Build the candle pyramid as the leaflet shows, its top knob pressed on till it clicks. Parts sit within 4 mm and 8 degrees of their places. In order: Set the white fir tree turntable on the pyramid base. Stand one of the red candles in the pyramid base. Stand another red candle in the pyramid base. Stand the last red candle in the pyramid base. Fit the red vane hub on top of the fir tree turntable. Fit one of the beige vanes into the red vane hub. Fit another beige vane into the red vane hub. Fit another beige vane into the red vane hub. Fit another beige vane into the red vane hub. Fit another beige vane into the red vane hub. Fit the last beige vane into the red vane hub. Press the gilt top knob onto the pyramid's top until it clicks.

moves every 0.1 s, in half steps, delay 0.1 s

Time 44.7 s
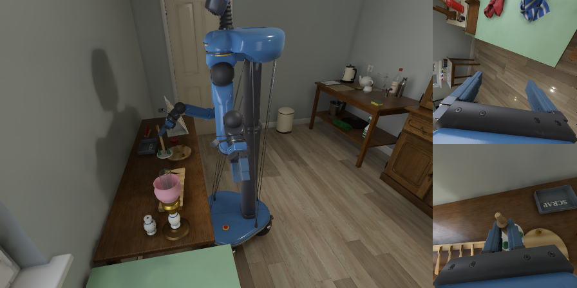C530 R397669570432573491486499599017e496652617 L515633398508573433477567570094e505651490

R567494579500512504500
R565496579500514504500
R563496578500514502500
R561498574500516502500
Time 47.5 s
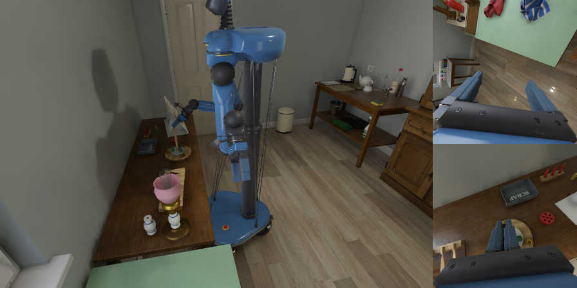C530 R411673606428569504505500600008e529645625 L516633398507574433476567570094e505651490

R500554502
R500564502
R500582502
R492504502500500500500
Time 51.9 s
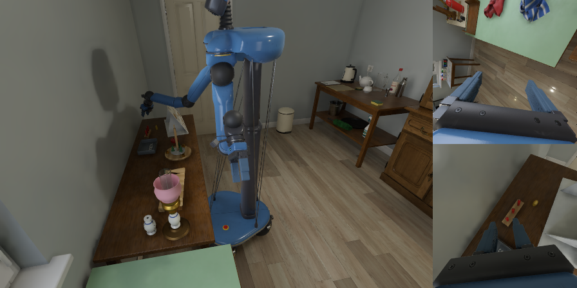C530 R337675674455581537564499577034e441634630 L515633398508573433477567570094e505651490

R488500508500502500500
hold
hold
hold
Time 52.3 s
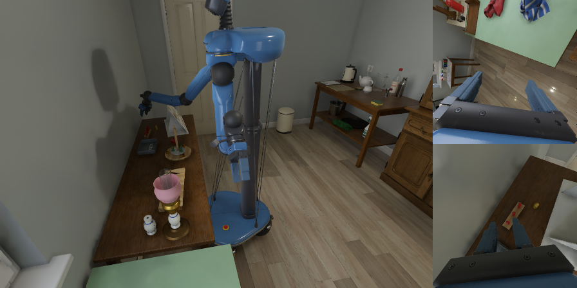C530 R334675676456581538565500576034e437631632 L515633398508573433477567570094e505651490

R500502500 L500500500
R500508500 L500508500
R500520500e502520500 L500522500e500518504
R500534500e502538500 L500534500e500536500
R500546500e502546500 L500544500e500544500
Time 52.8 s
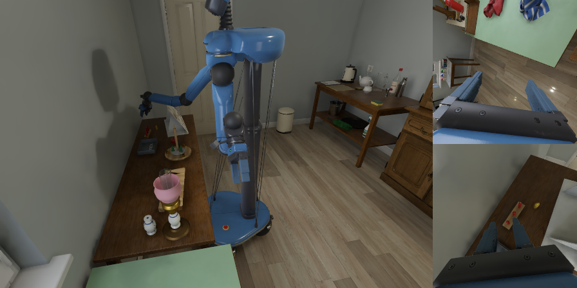C530 R334678676456581538565500576034e437632632 L515635398508573433477567570094e505652491

R500552500e502544500 L500552500e498544510
R500548500e502542500 L500548500e500542508
R500540500e500540500 L500540500e500540500
R500538500e500540500 L502538500e500540498
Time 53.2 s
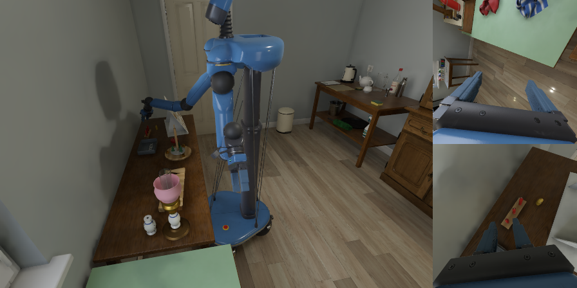C530 R334689676456581538565500576034e437642632 L515646398508574433477567570094e505662492

R500538500e502542500 L502540500e500540498
R500538500e502542500 L500538500e500540498
R500540500e502542500 L500540500e500540500
R500542500e502542500 L500540500e500540500
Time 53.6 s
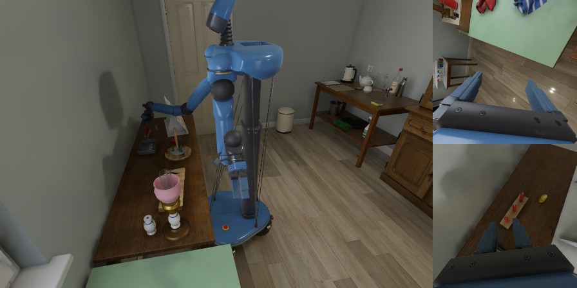C530 R334697676456581538565500576034e437651632 L516655398508573433477567570094e505671491

R500538500e500542500 L500538500e500540498
R500538500e500542500 L500540500e500540500
R500536500e500542500 L500538500e500540498
R500528500e500542500 L500528500e502538488
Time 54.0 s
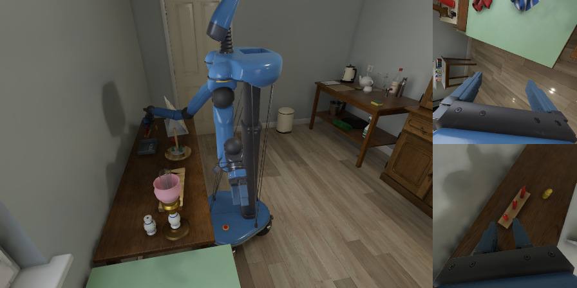C530 R334706676456581538565500576034e437660632 L515664398508573433477567570094e505680491

R500512500 L500512500e502522488
hold
hold
hold
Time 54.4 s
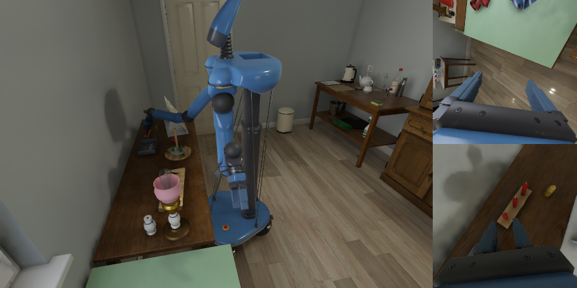C530 R334710676456581538565500576034e437665632 L515667398508573432477567570094e505685489

hold
R494514506500500500494
R488524512
R482532518500500502500
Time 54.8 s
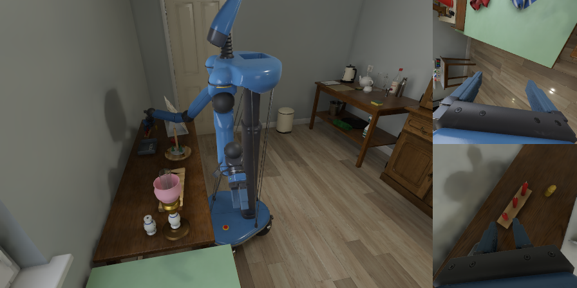C530 R334711676456581538565500576034e436665632 L515668398507573433477567570094e505685490

R480538518
R484536514
R488530512
R490524508
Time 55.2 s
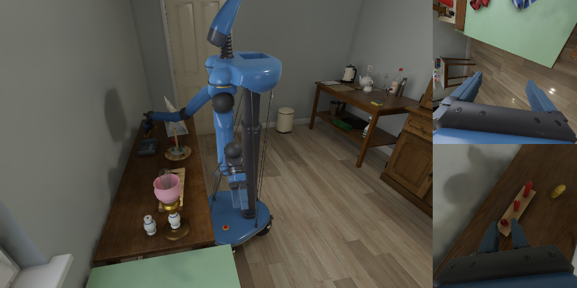C530 R330719680455581538565500576028e432660635 L515668398508573433477567570094e505685490

R490516506
R496510504
hold
hold
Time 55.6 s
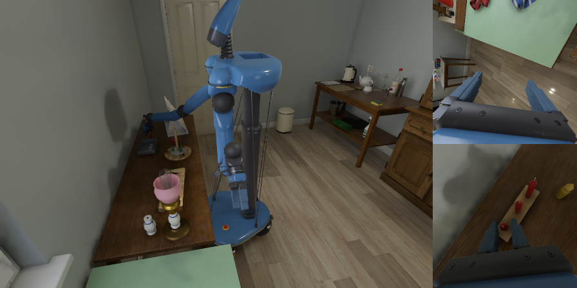C530 R328723682455581538565500576028e428655636 L515668398508573433477567570094e505685490

hold
hold
R500500500500500500480
hold
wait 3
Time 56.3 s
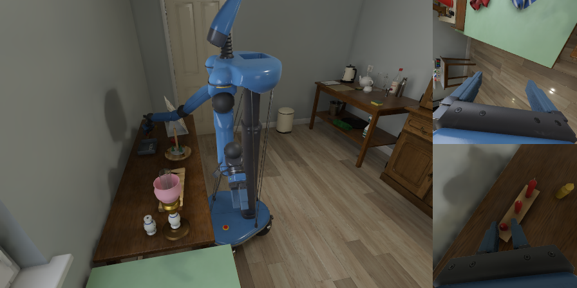C530 R328723682455581538565500576028e428656636 L515668398508573433477567570094e505685490

hold
R500498500
R500482500
R502464498
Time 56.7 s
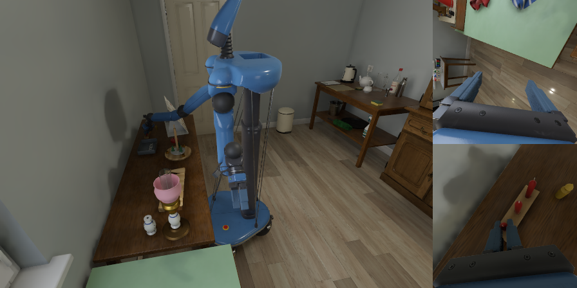C530 R328723682455581538565500576013e428656636 L515668398508573433477567570094e505685490

R508448496500502500500
R514436492
R524436486502504502500
R534440480502504502500
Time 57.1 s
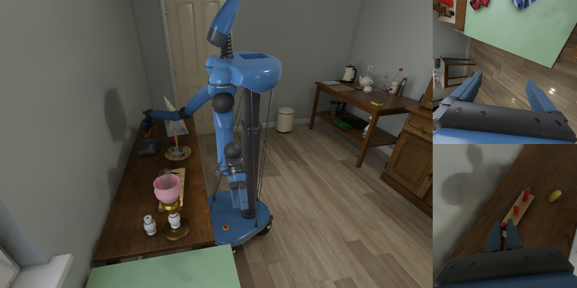C530 R329712681455581538565500576013e432660635 L515668398508573433477567570094e505685490

R544442472502502504500
R548442468502502504500
R554442464502500506500
R556440458502500508500
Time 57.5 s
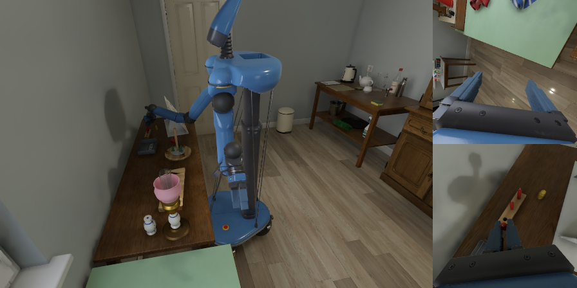C530 R338699675454579540567501574013e441669630 L515668398508573433477567570094e505685490

R560440450500498508500
R560440444500498508500
R560444438500500506500
R557448432500500506500
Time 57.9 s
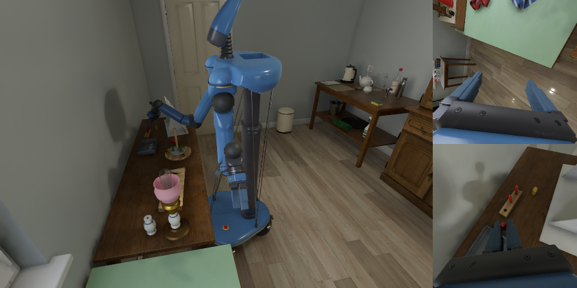C530 R351685664448575540566505575013e452676625 L515668398508573433477567570094e505685490

R551452424500500506500
R547460416498502504500
R539470408496504500500
R533482404496506498500
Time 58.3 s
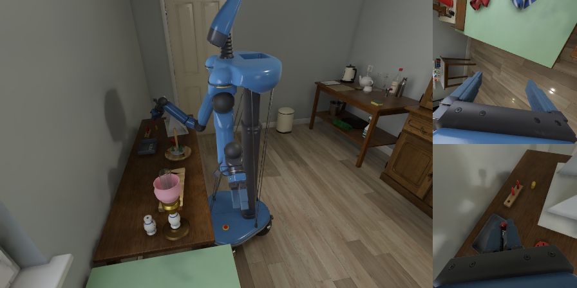C530 R363675648445573540566508575013e459680618 L515668398508573433477567570094e505685490

R529496400496508496500
R525510400498510494500
R525528404498512492500
R529544410498516492500
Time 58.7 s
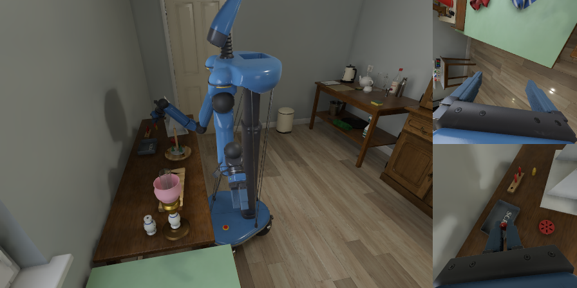C530 R370673626449575542570508571013e461681611 L515668398508573433477567570094e505685490

R537560426498520490500
R546572442498520490500
R550582458498520492500
R552588470498522492500
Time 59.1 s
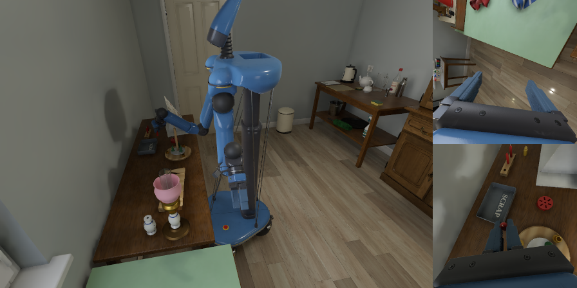C530 R378686609461579547580504560013e465682605 L515668398508574433477567570094e505685490

R548586482500518494500
R542580488500514496500
R530564494500510498500
R516544498500506500500
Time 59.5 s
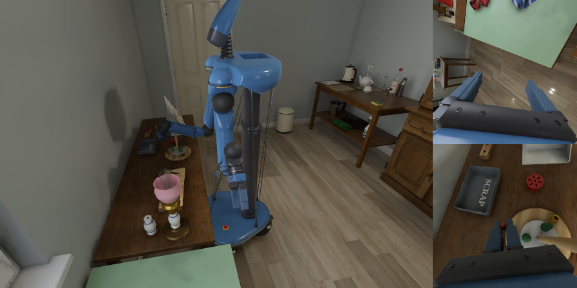C530 R389705605471580552587500548013e474684606 L515668398508573433477567570094e505685490

R506522500
hold
hold
hold
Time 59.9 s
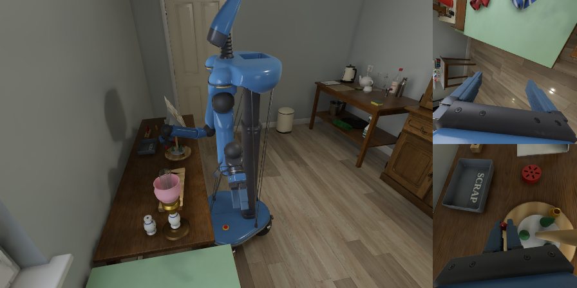C530 R391711604472580553589500546013e477685607 L515668398508573433477567570094e505685490

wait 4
R500506502
R500512502500500498500
R500518500
R500518500
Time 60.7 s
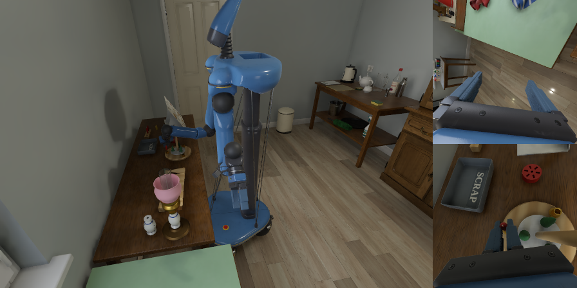C530 R391712605473581553589500546013e477685607 L515668398508573433477567570094e505685490

R502516500
R502512500
R500512500
R500516500
